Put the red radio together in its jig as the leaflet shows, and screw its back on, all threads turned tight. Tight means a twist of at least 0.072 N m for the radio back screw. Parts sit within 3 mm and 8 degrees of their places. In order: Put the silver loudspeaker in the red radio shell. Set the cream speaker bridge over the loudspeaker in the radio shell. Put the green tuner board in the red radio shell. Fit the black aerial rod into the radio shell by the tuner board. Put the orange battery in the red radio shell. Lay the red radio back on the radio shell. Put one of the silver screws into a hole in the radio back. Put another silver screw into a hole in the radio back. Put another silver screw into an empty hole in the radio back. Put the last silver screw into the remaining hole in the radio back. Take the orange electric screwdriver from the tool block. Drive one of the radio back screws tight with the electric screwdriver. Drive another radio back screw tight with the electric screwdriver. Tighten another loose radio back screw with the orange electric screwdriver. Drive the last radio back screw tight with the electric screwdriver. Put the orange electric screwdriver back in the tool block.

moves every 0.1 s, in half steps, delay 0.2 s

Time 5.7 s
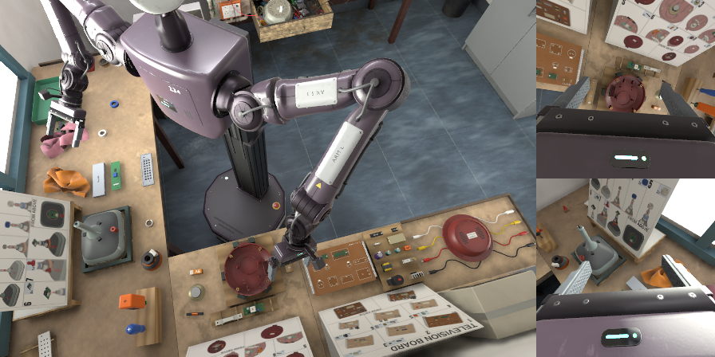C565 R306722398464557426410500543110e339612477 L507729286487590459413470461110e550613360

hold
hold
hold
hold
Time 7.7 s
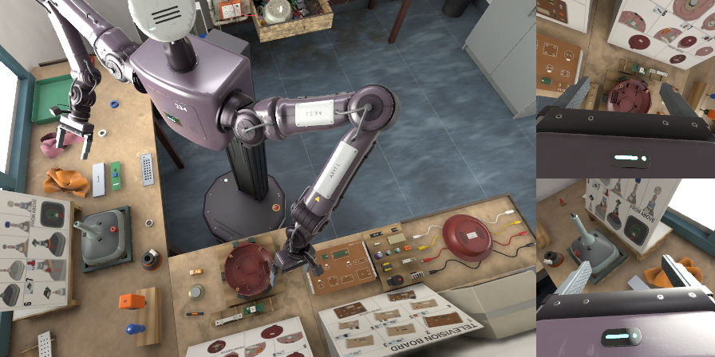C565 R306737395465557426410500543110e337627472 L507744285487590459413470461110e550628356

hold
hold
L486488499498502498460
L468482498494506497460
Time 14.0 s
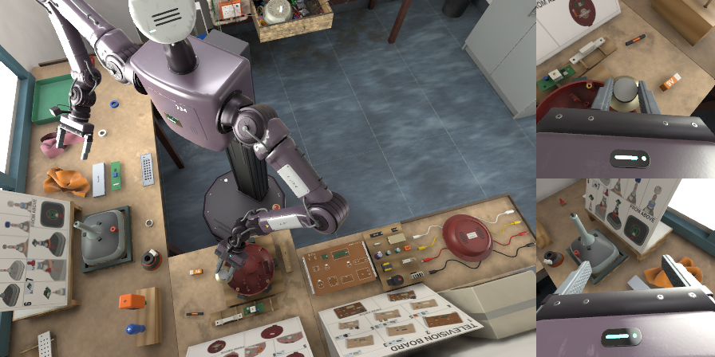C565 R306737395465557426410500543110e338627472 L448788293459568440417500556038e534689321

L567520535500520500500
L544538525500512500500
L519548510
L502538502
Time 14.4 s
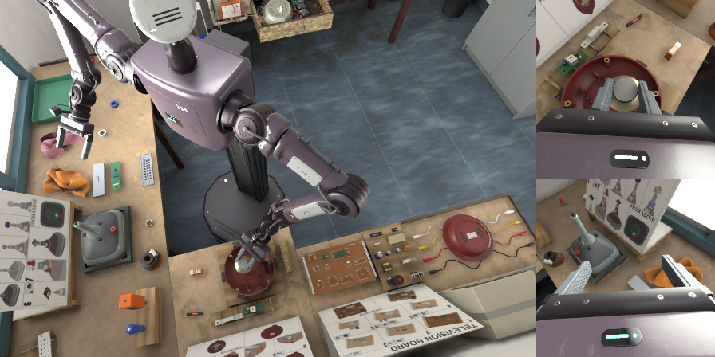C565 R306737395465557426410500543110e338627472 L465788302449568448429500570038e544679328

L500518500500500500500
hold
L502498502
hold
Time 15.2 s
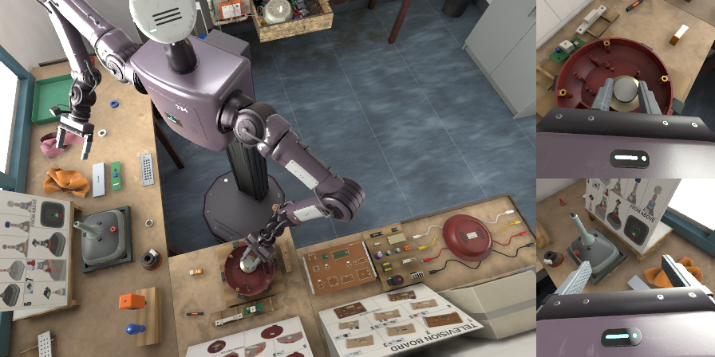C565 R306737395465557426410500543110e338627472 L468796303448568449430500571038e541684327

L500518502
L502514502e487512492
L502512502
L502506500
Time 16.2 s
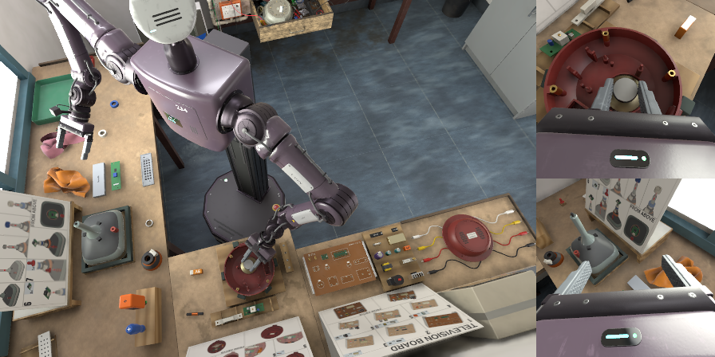C565 R306737395465557426410500543110e338627472 L467802302448568449430500571038e538689325

hold
hold
hold
L500496500
L500476500
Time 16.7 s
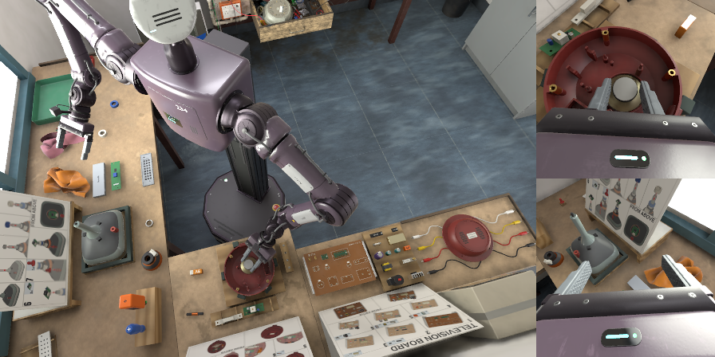C565 R306737395465557426410500543110e338627472 L468802303448568449430500571044e538689325

L499454496500502500479
L489454470500510498500
L477464439501518496500
L471478417503524494500
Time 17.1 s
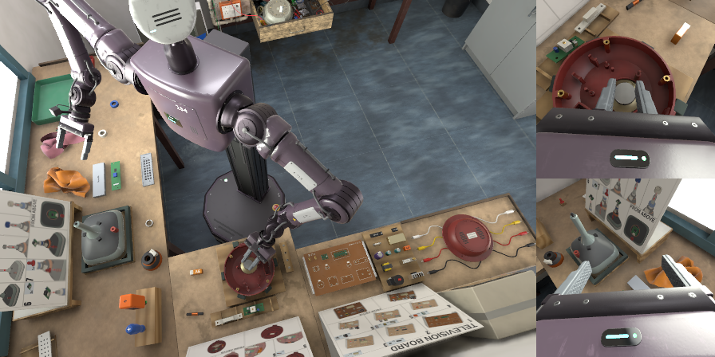C565 R306737395465557426410500543110e338627472 L467796302447569450431500572023e540685326

L468490409505528495500
L466492408505528495500
L468492411503526494500
L470492411503526494500
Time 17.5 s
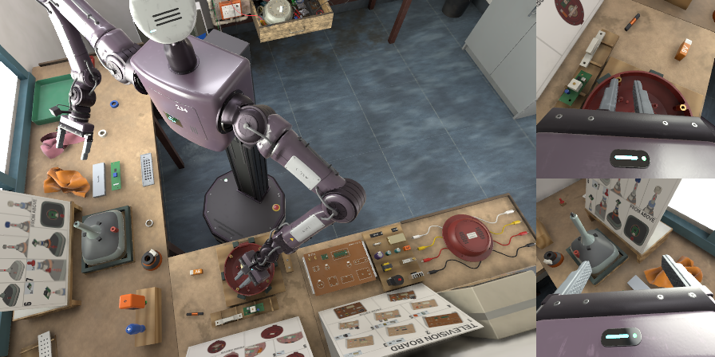C565 R306737395465557426410500543110e338628472 L460792283442572462446501584023e541679324

L468492411503528494500e449510458
L470498413503526493500e436512451
L472508420503524493500
L483526452503514496500
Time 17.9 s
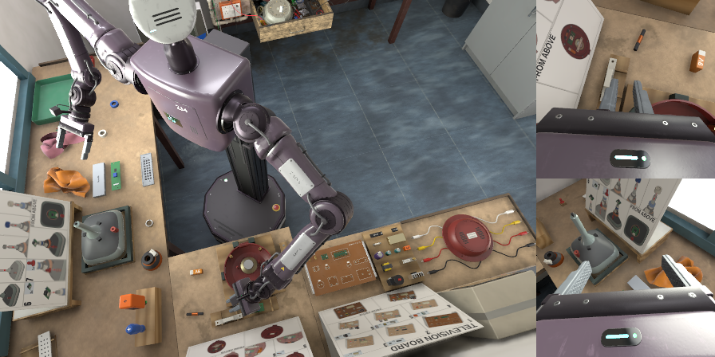C565 R306737395465557426410500543110e338627472 L453791263438575476464500593023e533681317

L495538485500504500500
L503530505
L503508505498500500500
hold
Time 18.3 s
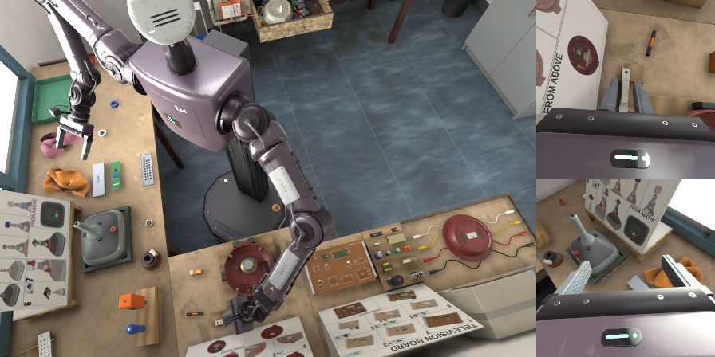C565 R306737395465557426410500543110e338627472 L450797254438577483473499596023e521686311

hold
hold
hold
hold
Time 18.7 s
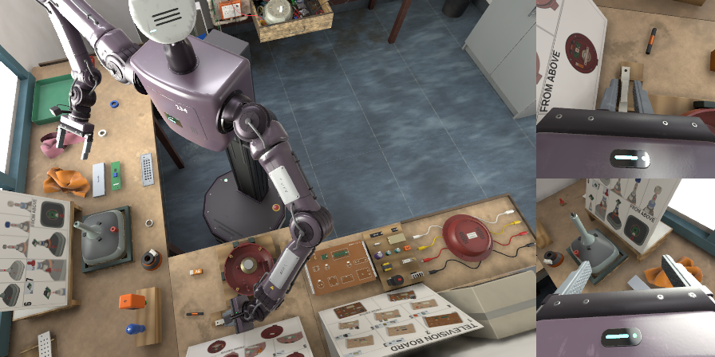C565 R306737395465557426410500543110e338627472 L450798254438577483473500596023e520687311

L500498500
hold
L500498502
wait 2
L502514502500500502500
L502530502497500504500
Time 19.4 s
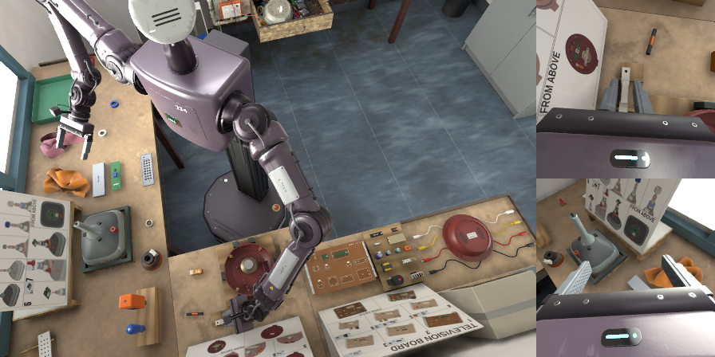C565 R306737395465557426410500543110e338627472 L450798254438577482473500596023e520687311

L500534502
L500528502
L500516502
hold
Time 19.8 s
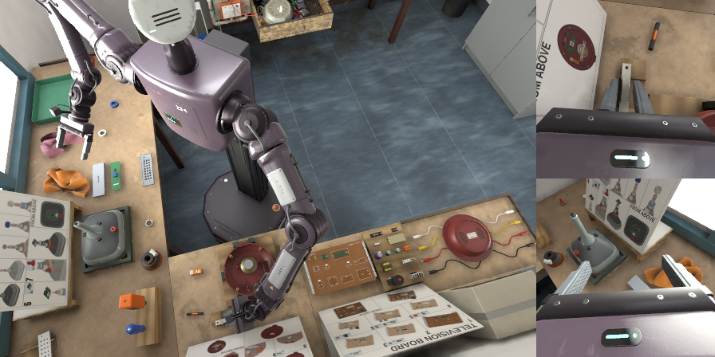C565 R306737395465557426410500543110e338627472 L450804254437576482473501596023e518691311

hold
L502500502500500500477
hold
L502498502
hold
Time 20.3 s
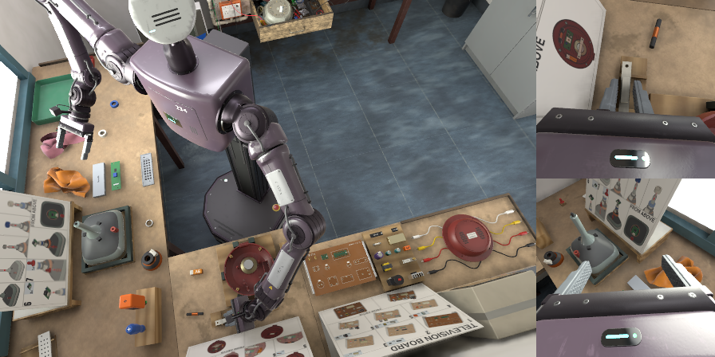C565 R306737395465557426410500543110e338627472 L450805254437576482473501596023e516693311

hold
hold
L500494502
L500472502
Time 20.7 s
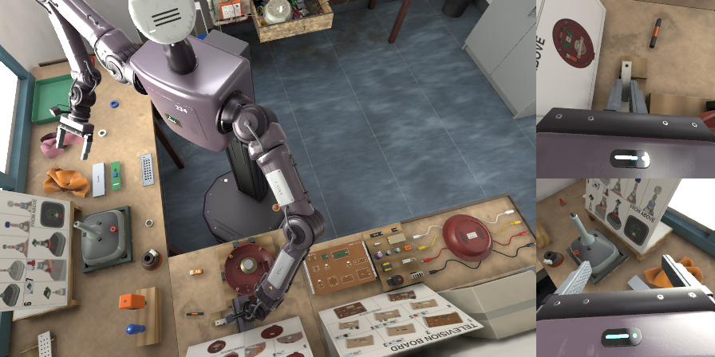C565 R306737395465557426410500543110e338627472 L450805254437576482473501596011e516693311

L503450507
L516446536
L526452568500502500500
L532464587
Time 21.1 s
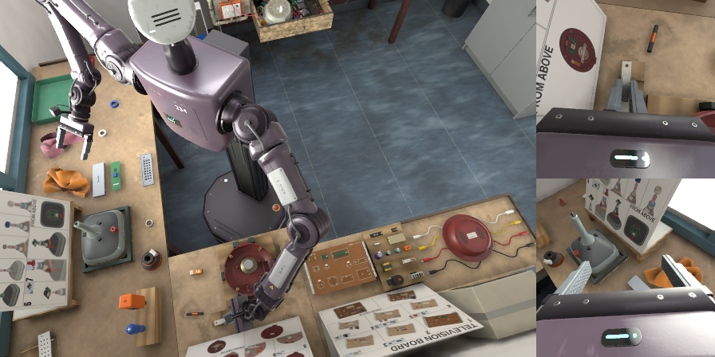C565 R306737395465557426410500543110e338627472 L450800255437576481473501596011e520688311

L533472594502502500500
L533476596
L533478594502502500500
L533478594500502500500
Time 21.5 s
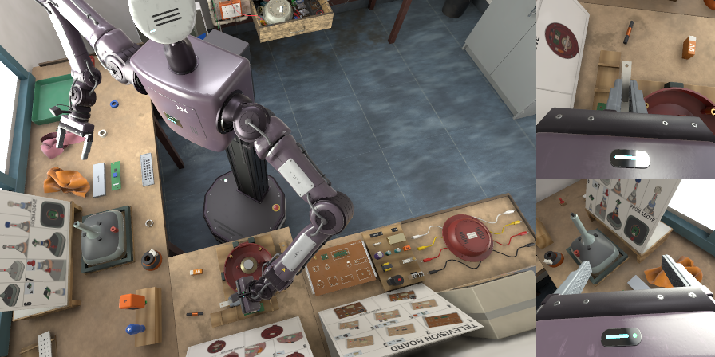C565 R306737395465557426410500543110e338627472 L456791272437576482473501596011e534679318

L533478594500502500500
L534486592
L529500583502502498500
L517522550
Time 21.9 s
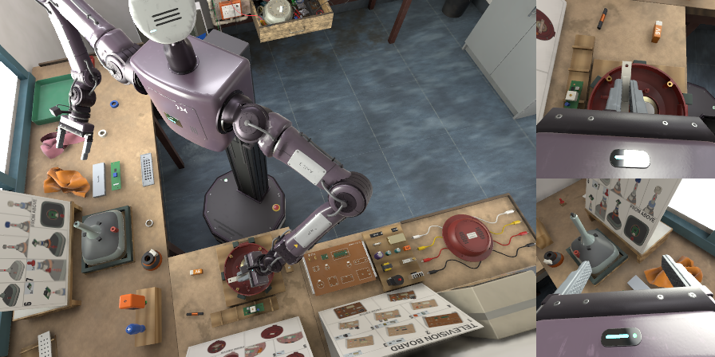C565 R306737395465557426410500543110e338627472 L463786292438576483474501597011e545672328

L505538515
L502530502
L500512500
hold
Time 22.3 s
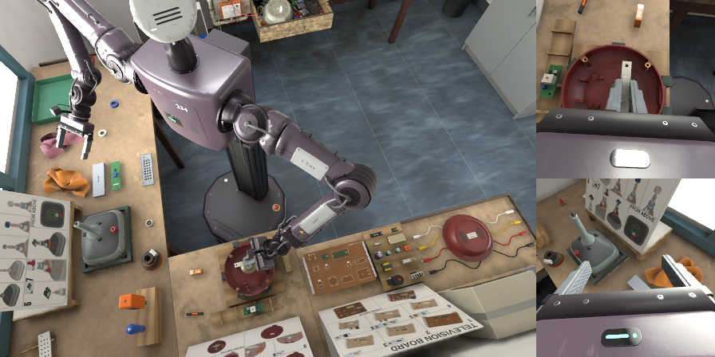C565 R306737395465557426410500543110e338628472 L467790304438577484475500597011e546672329

hold
hold
hold
L500510500
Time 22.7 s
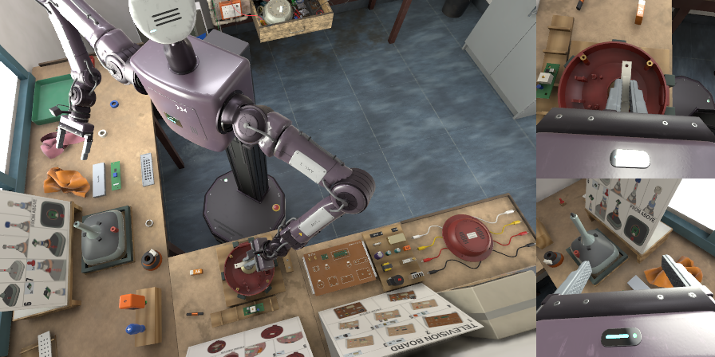C565 R306737395465557426410500543110e338627472 L467792304438577484475500597011e545673329

L500522498
L500524500
L500518500
L502514502
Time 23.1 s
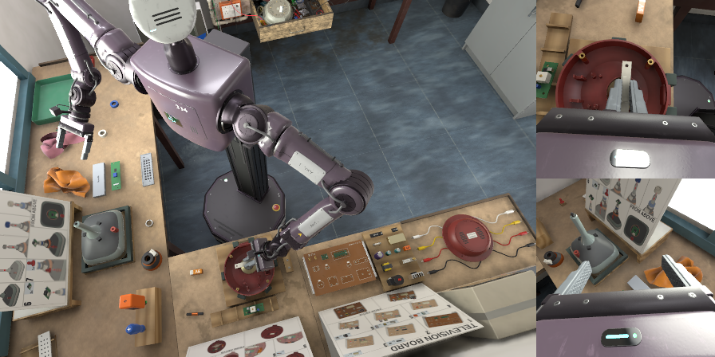C565 R306737395465557426410500543110e338627472 L467794304438577485475500597011e544674328

L502512502
L500508502
L502504502
hold
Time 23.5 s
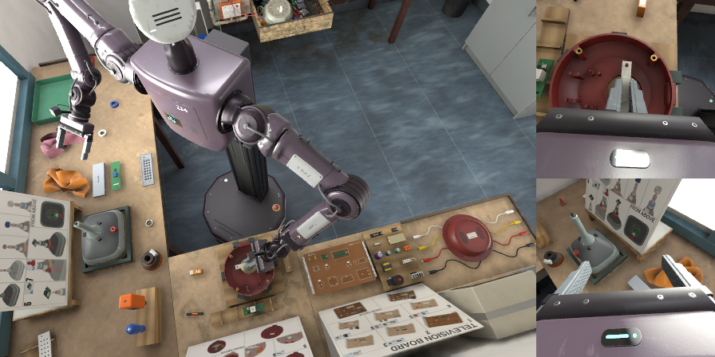C565 R306737395465557426410500543110e338627472 L467798303438577484475500597011e543677326

hold
L502504502500500498510
L502504502500500498507
hold
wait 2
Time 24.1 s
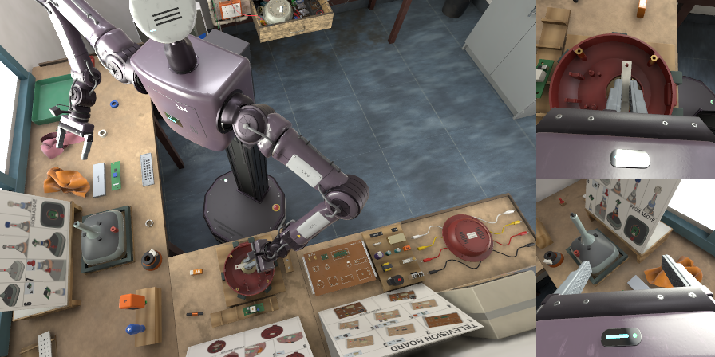C565 R306737395465557426410500543110e338628472 L467798303437576484475500597011e542677326

hold
L502484502
L502462502
L503454482500500500512
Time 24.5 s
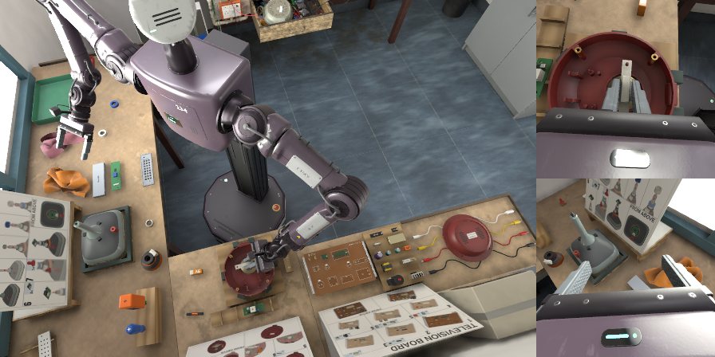C565 R306737395465557426410500543110e338627472 L467799303438577484475500597018e542677326

L507464450500502498500
L510480423
L513492407501500496500
L512500403501502496500e477510473
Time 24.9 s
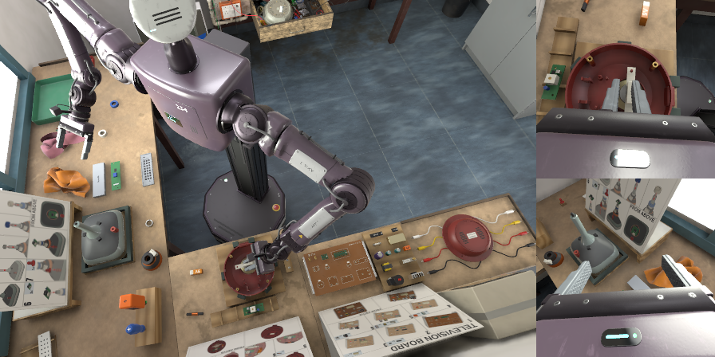C565 R306737395465557426410500543110e338627472 L468791299438577485476500597018e545672328

L513502401e468514465
L514504405498500498500
L515512411499500496500
L511524433
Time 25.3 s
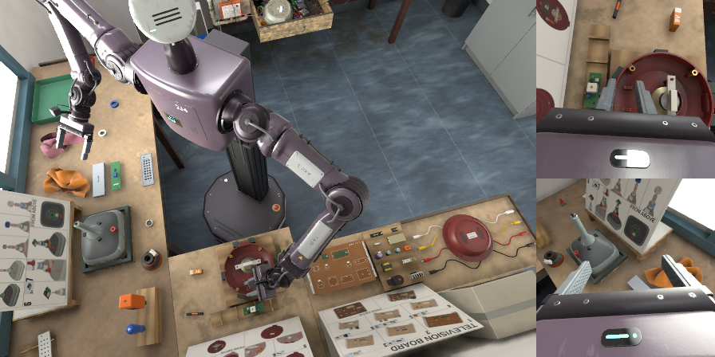C565 R306737395465557426410500543110e337627472 L470790277440578486477500597030e541674323

L504538468500500498500
L501536496
L501518504
hold
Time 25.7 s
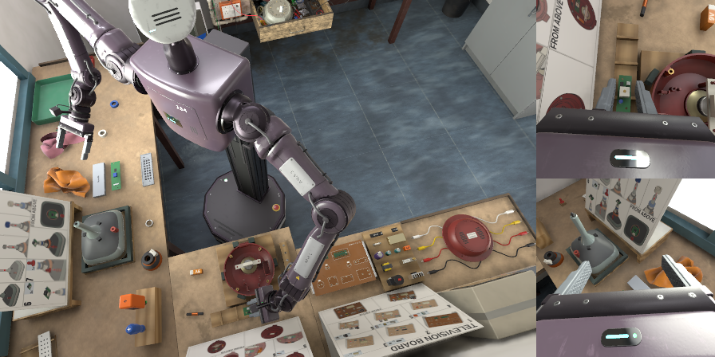C565 R306737395465557426410500543110e337627472 L472796263441580486477500597030e533680317

hold
hold
hold
L500514502
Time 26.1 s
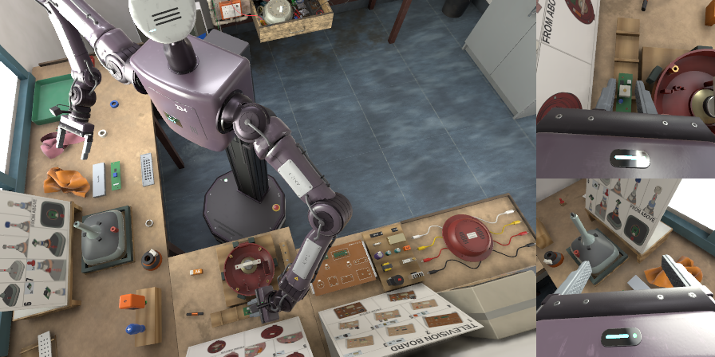C565 R306737395465557426410500543110e338627472 L472798263441580486477500597030e532681317

L500530502502500500500
L500536502
L500530500
L500516502
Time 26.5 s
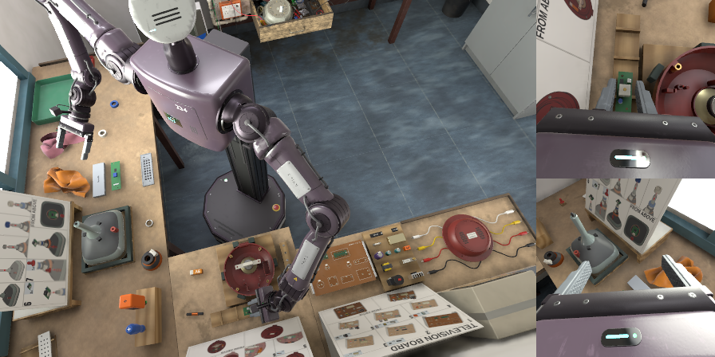C565 R306737395465557426410500543110e337627472 L472802263441580487477500597030e530684316

L500504502
hold
L502498502500500498470
hold
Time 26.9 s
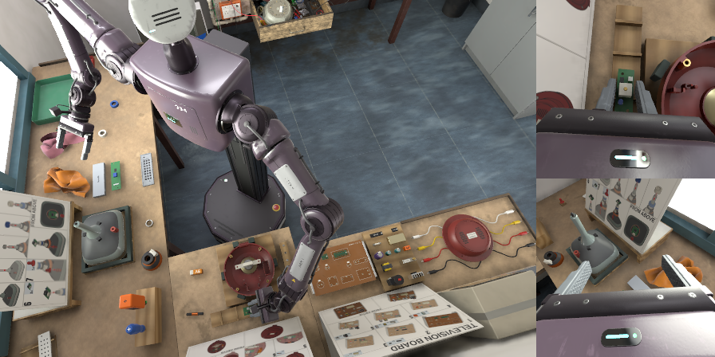C565 R306737395465557426410500543110e338627472 L472806263441580487477499597030e527687315

hold
hold
hold
hold
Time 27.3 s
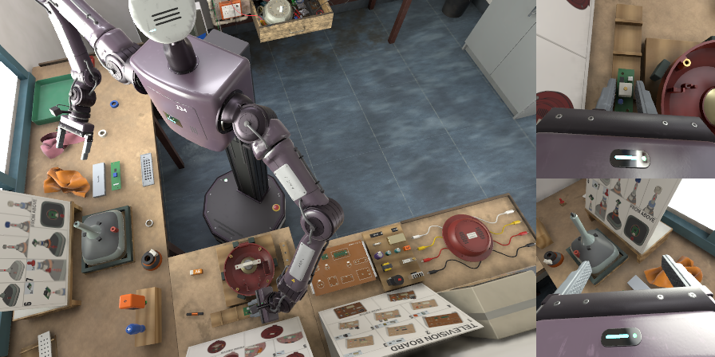C565 R306737395465557426410500543110e338627472 L472806263442580487477499597026e527687315

L500494500
L500472500
L501450506500500502500
L500440533499500506500
